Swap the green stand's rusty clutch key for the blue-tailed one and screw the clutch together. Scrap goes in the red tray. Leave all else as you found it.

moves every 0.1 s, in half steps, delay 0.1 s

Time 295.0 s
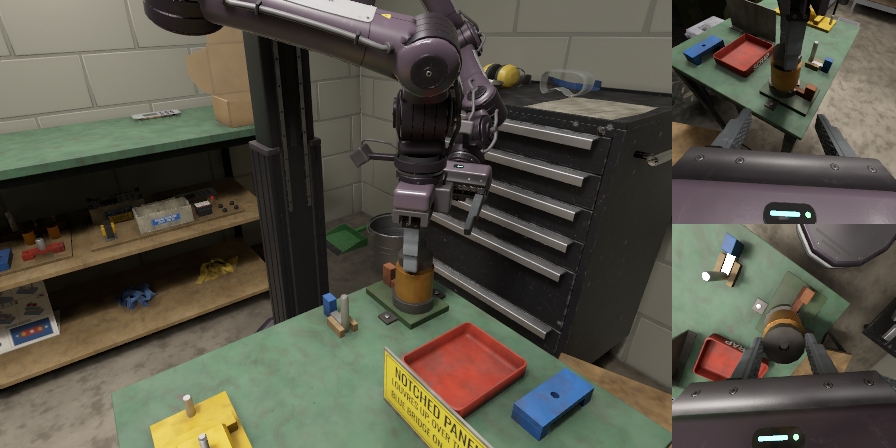C527 R527584379500600500518500598051e459489381 L544585406456555429415500552080e580519526

R500498502500394500500
R500498502502394500500
R501498504502392500500e513468492
R499498504500392500500
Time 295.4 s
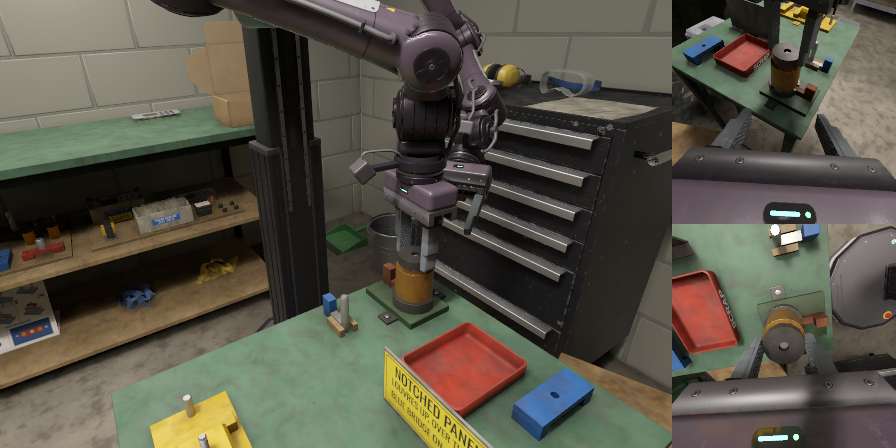C527 R528584379500600500441500580051e461483380 L544585406456555429415500552080e580519526

R499498504500392500500
R499498504500392500500
R499498504500392500500
R499498504500392500500
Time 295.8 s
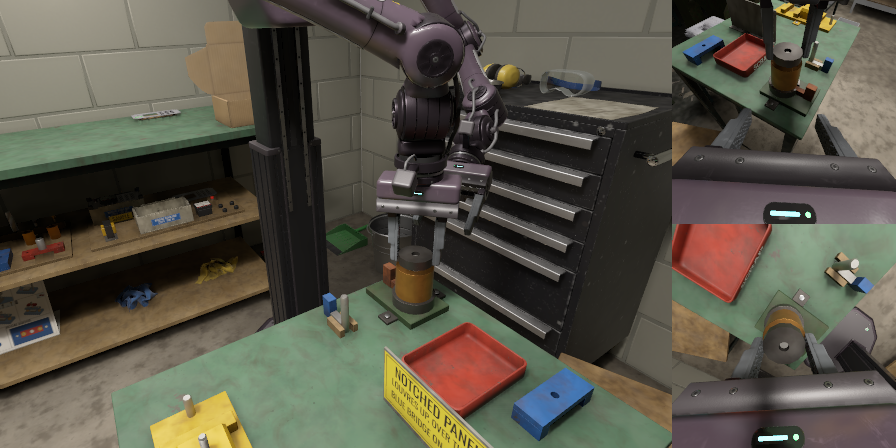C527 R528584379500600500401500512051e463478378 L544585406456555429415500552080e580519526

R499498504500392500500e522466499
R499498504500394500500
R497498505500394500500
R497498505500392500500
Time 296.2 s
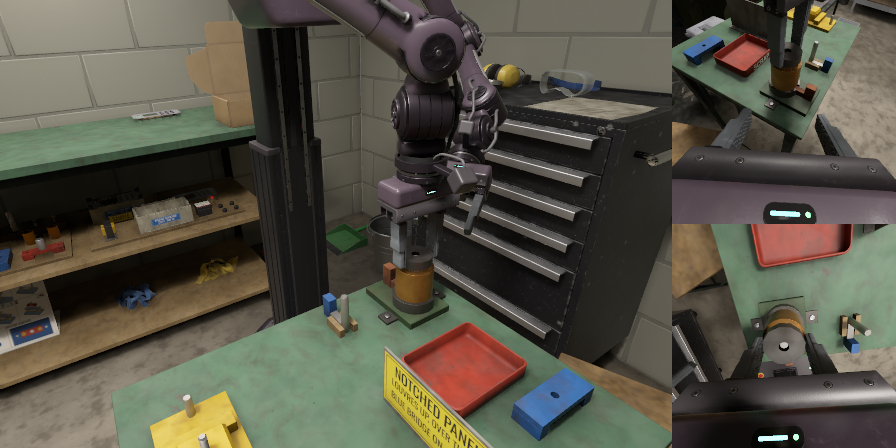C527 R528584379500600500423500436051e467471378 L544585406456555429415500552080e580519526

R497498505500392500500
R497498505500392500500
R496498503500392500500e521484505
R496498503500392500500e509496503
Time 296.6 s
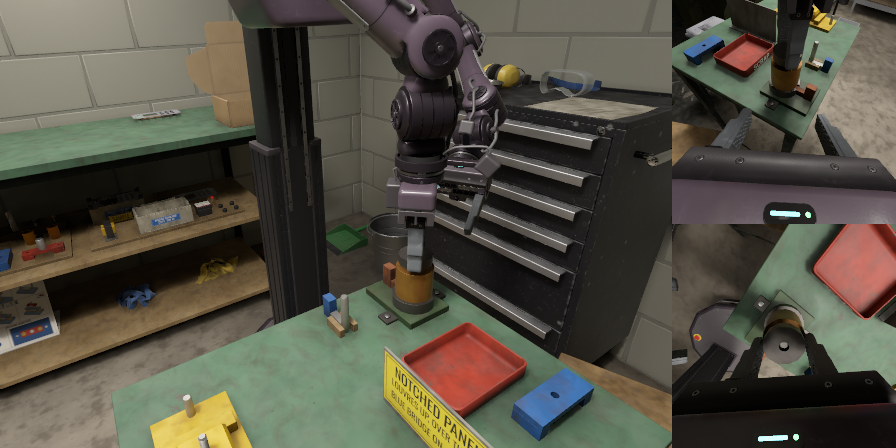C527 R528584379500600500494500400051e471465379 L544585406456555429415500552080e580519526

R496498503500394500500e502504502
R496496503500394500500e504502501
R496494503500392500500e504498501
R496494503500392500500
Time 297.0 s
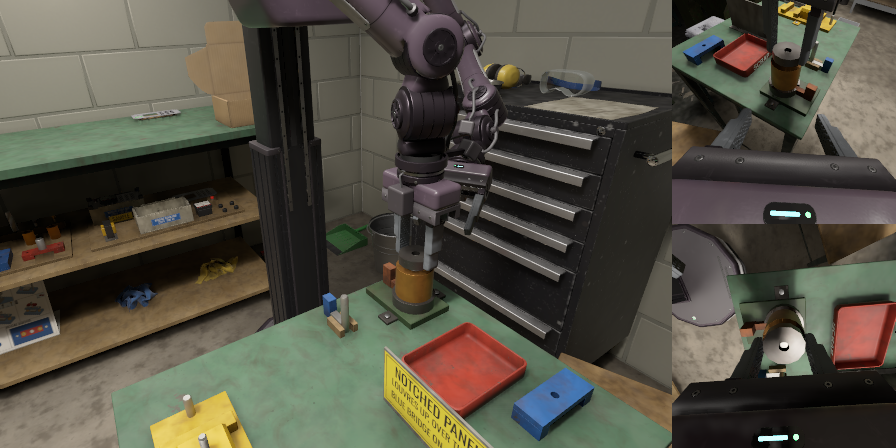C527 R528584379500600500568500427051e471465379 L544585406456555429415500552080e580519526

R496492503500392500500
R496490501498394500500
R498490500498400500500
R498490500500438500500
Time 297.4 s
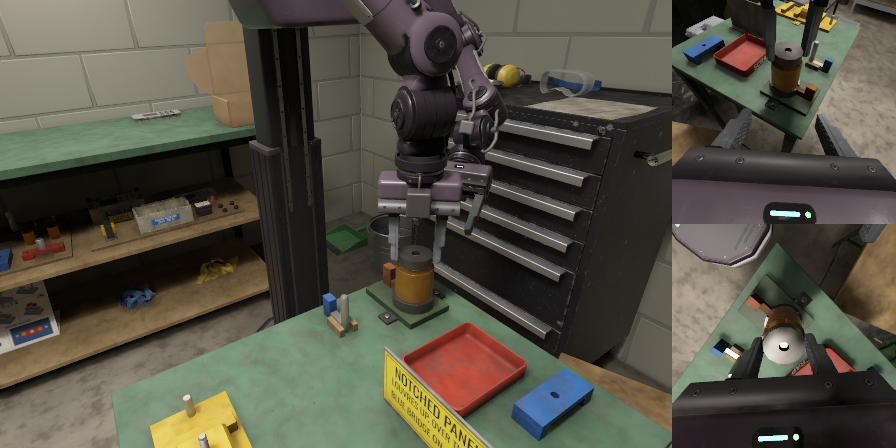C527 R528584380500600500600500498051e476459380 L544585406456555429415500552080e580519526

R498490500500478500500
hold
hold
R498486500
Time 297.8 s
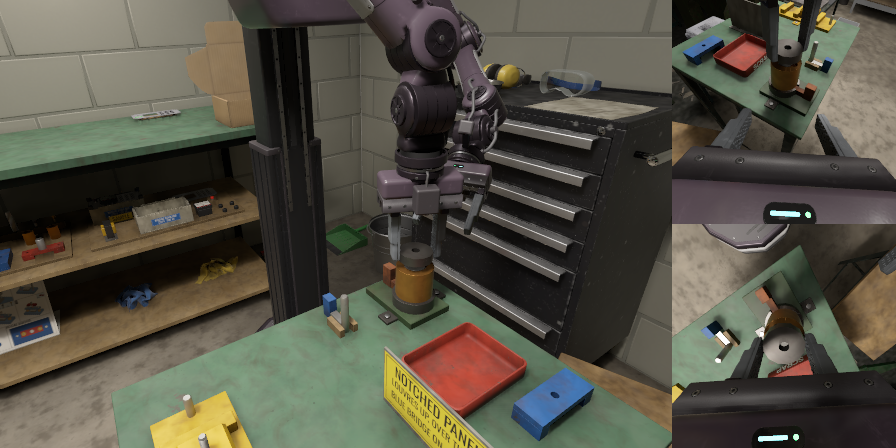C527 R528583379500600500600500508051e477458381 L544585406456555429415500552080e580519526

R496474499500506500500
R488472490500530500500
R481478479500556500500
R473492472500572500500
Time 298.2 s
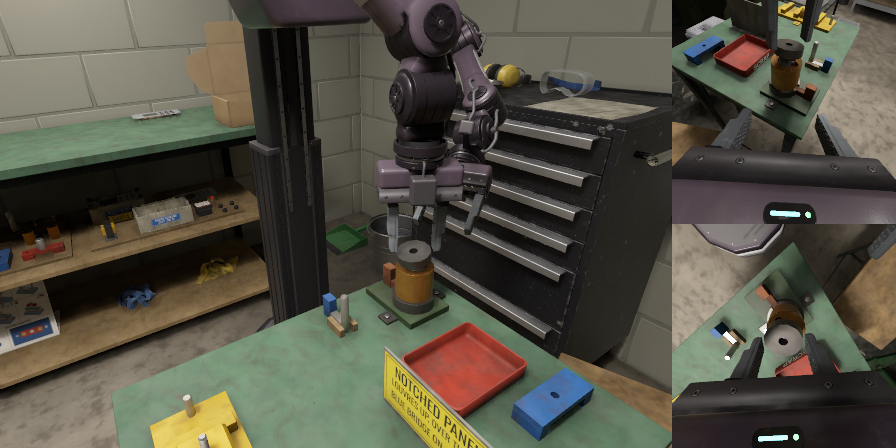C527 R526578377500600500599500485052e472455379 L544585406456555429415500552080e580519526

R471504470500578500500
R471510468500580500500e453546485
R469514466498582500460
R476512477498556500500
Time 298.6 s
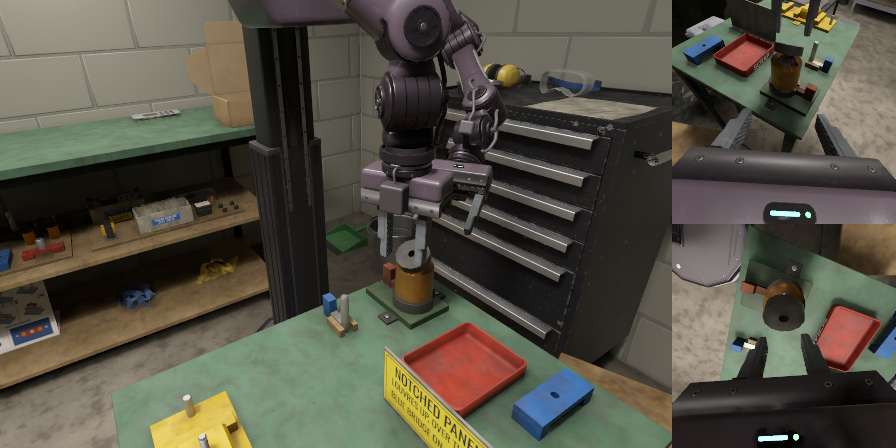C527 R520580370499600500572501431041e462463376 L544585406456555429415500552080e580518526

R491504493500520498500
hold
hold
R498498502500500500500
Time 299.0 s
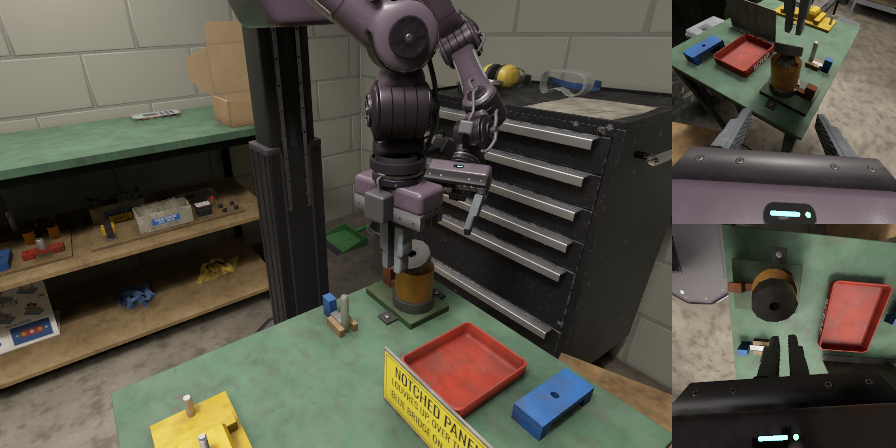C527 R519581369500600500566500425000e460464375 L544585406456555429415500552080e580518526

R498498502502500498540
R503496506509494493540
R508496513516490485540
R513494518523486476540
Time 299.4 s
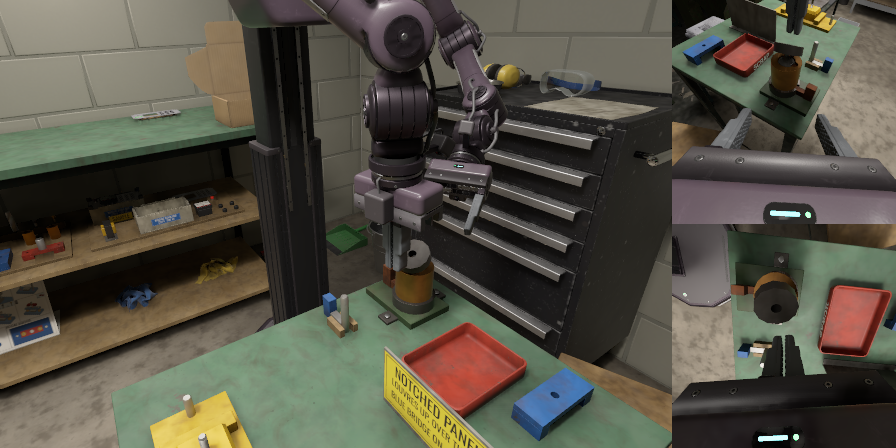C527 R520580370506600507568501427017e457464375 L544585406456555429415500552080e580518526

R515492522528482471540
R515490522528482469538
R515490522525482468500
R513488520522484470500
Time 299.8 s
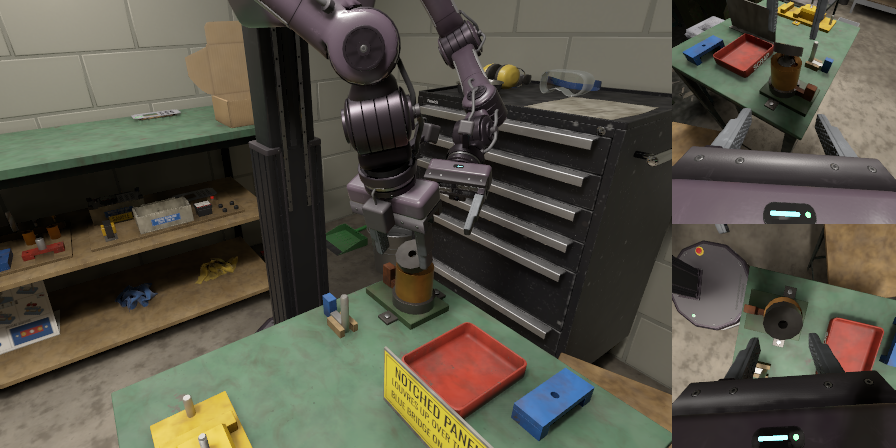C527 R523579374525592528578498437070e449467374 L544585406456555429415500552080e580518526

R510490515519488477500
R505494509510494486500
hold
hold
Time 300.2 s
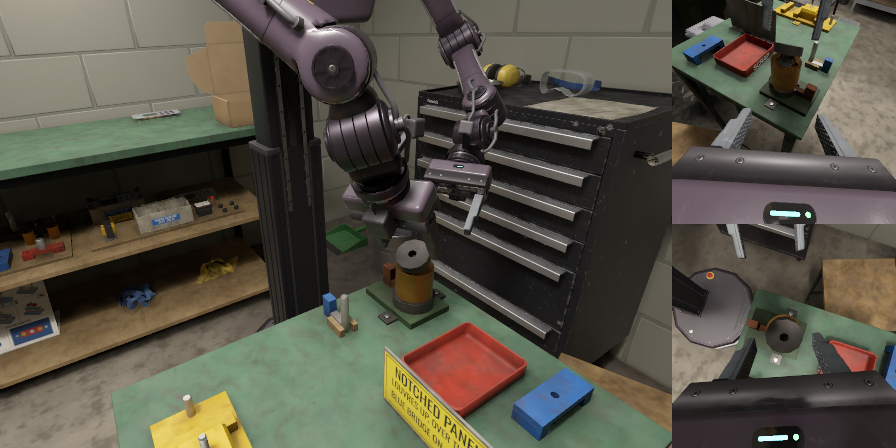C527 R525577376534586537581494441070e446469374 L544585406456555429415500552080e580518526

hold
hold
R503512508
R508524513500498500500
R508526513
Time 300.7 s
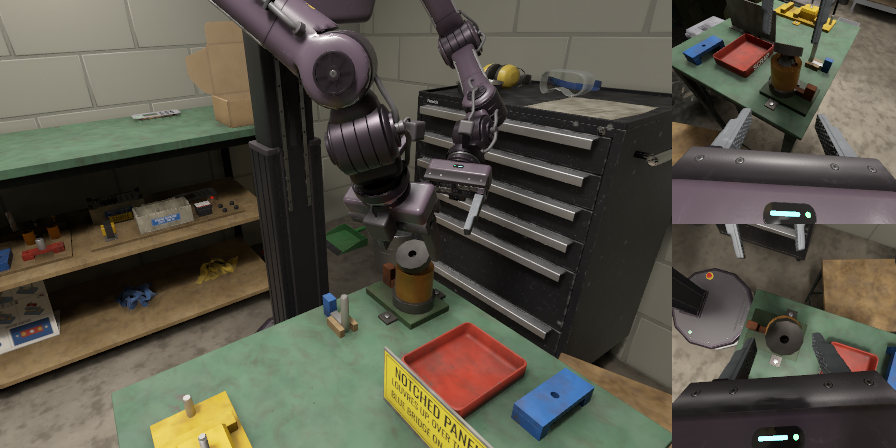C527 R526580377534586538581494442070e447470374 L544585406456555429415500552080e580518526

R507518509500498498500
R503510506
hold
hold
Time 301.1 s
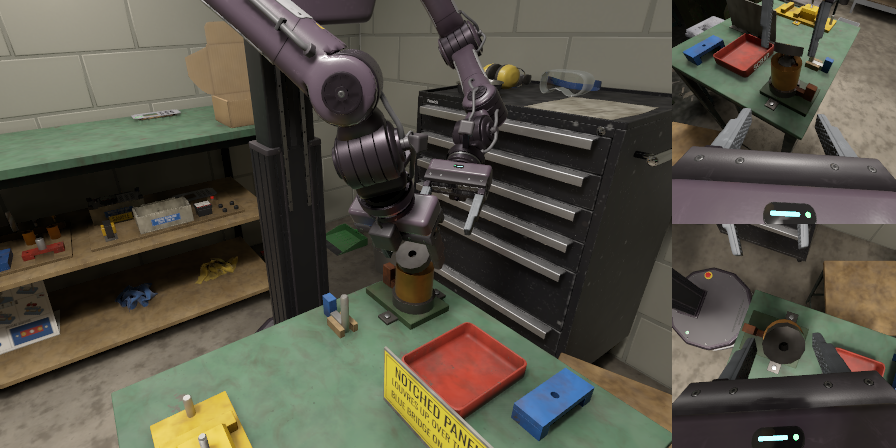C527 R527583379534586538581493442070e449472375 L544585406456555429415500552080e580518526

R498498502498500500460
R498498502498500500460
R498498502500500500460
hold
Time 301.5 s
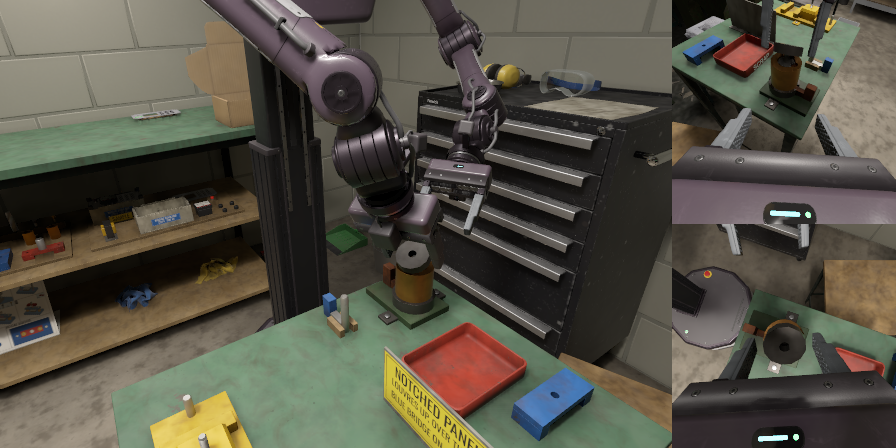C527 R527583379534586537582493442070e449472375 L544585406456555429415500552080e580518526

hold
R498498502500500500460
R498498502500500500490
R498498502500500500490
R498498502500500500490
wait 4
R496494501
R496488499
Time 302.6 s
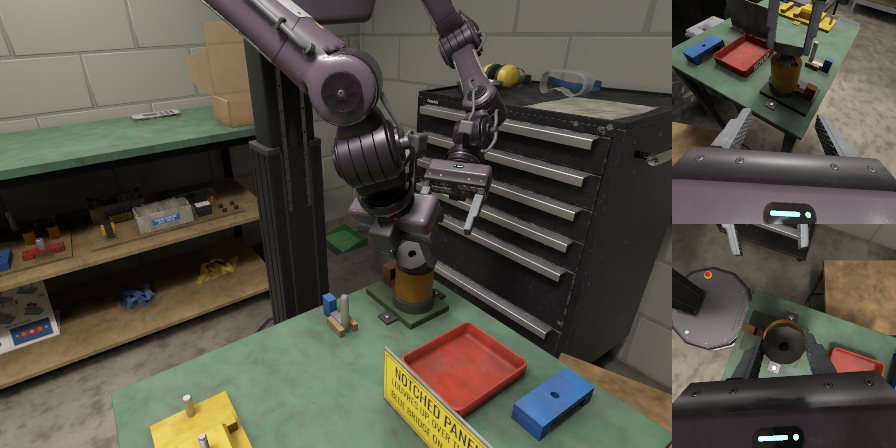C527 R527583379534586538581493442050e449472375 L544585406456555429415500552080e580518526

R495482497
R493478493500502502500
R485478484500520514500
R476484475502540526500
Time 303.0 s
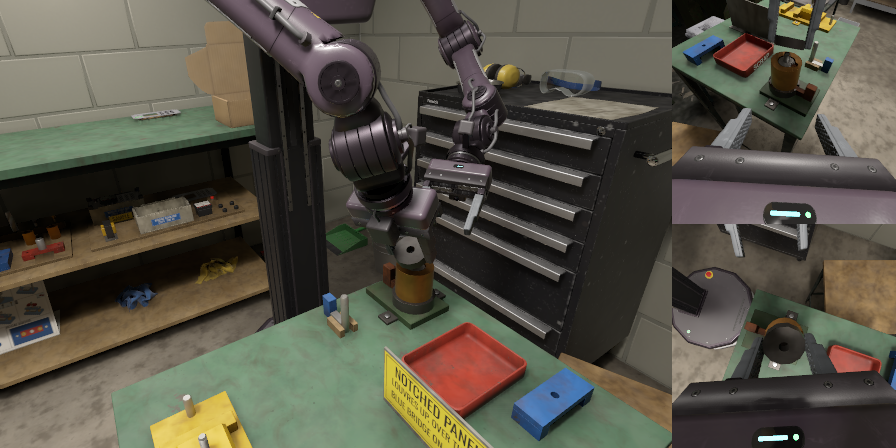C527 R526580377533587537580495440050e447469374 L544585406456555429415500552080e580518526

R471502466501558534500
R466522461498570541500 L498498498
R463534459496576541500 L487502482
R463538457494578537500 L476504463
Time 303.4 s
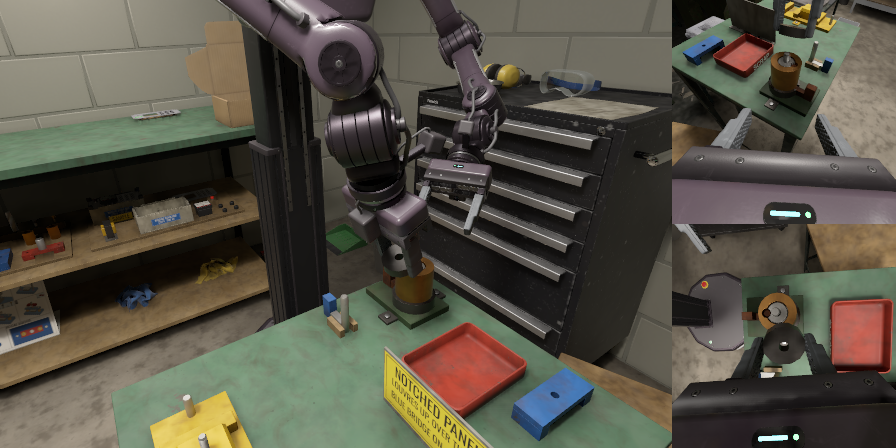C527 R519582369522595524543513411050e447471374 L543585405456555429415500552080e579519524

R461542459491578534500 L466506447
R463546459486578530500 L460506435
R466556461484576525500 L457510434
R467562467483570521500 L457516434
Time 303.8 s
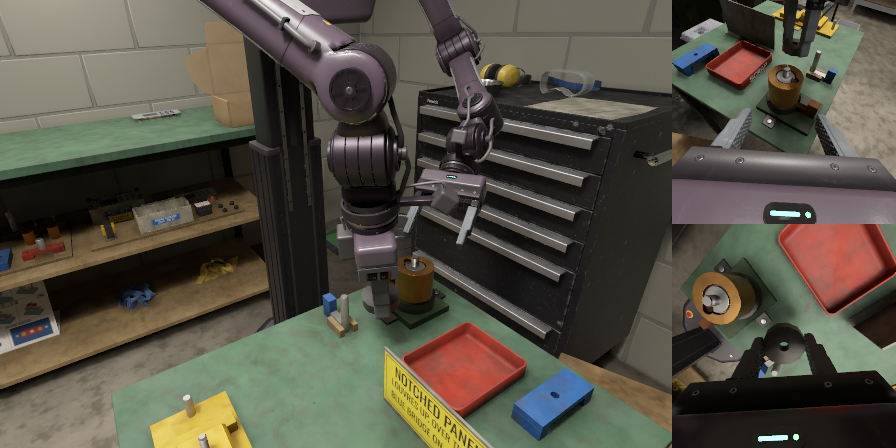C527 R511592359507599508483509402050e451479376 L536587392456555429415500552080e574524511

R479560479488546512500 L458522438e485504417
R491552491495520505500 L463526441e493494416
R498534500 L473526454e485494429
R501516504500500500520 L479522469500502500460e484496446
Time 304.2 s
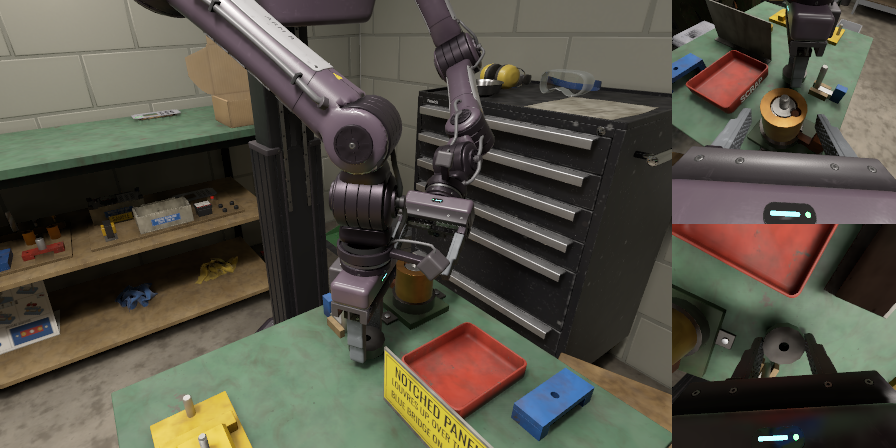C527 R507605355500600500455500411050e456487380 L527592378456555429415500552080e570524495

L490510485500500500460e491496467
L497502496500500500460
hold
L501498504500500500460
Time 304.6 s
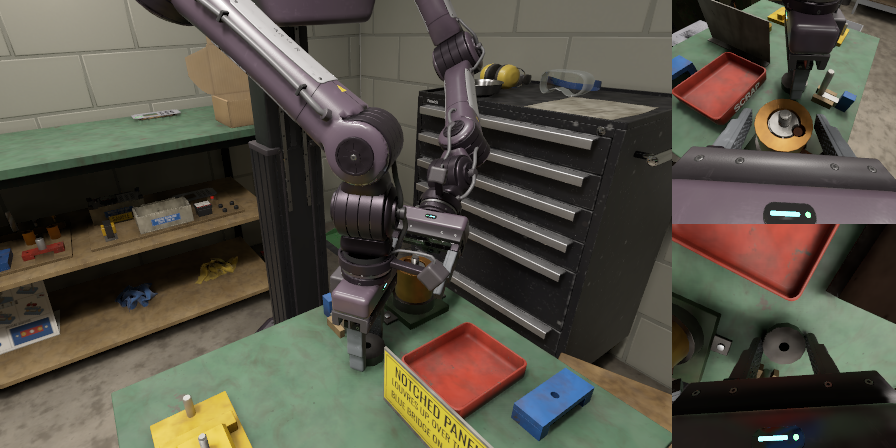C527 R507607355500600501455500411068e457487380 L525594375456555429415500553063e569523492

L501498504500500500460
L499498504500500500490
L500498502500500500490
R498498502 L500498502500500500490
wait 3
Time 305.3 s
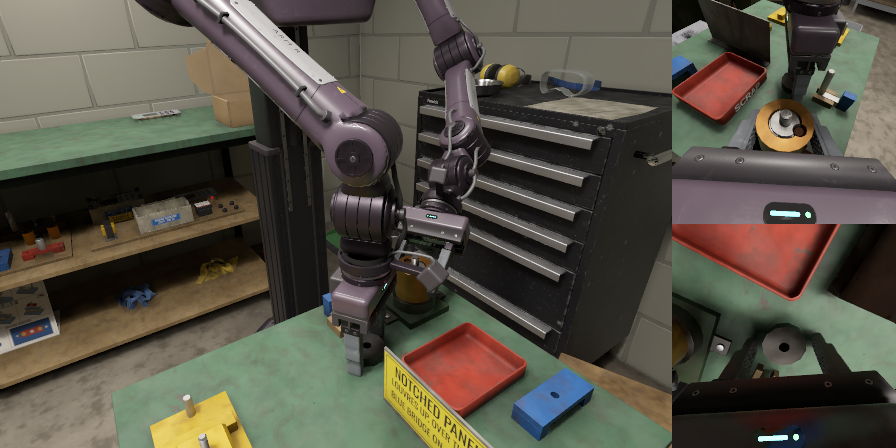C527 R507607355500600500455500411070e457487380 L525594375456555429415500553057e569523492

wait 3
R501498504 L499496504
hold
hold
R499474506498500498500 L499484504
R497446509498502498466 L499470504
R493422519491506495500 L499450504
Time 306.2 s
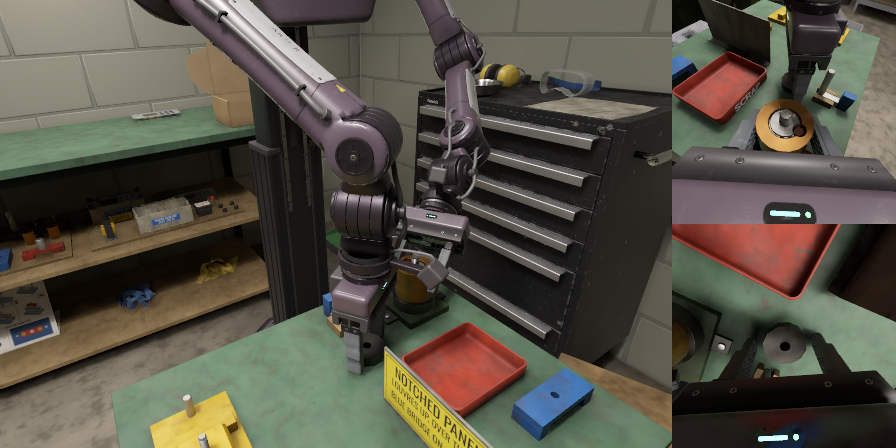C527 R507603356500600499455500411070e453484378 L525593375456555429415500553057e571523493

R489412536484510490500 L499438504
R488416552477516483500 L499434504
R492432566470522478500e423474498 L503436504
R501454573467524473500e446490504 L516444498
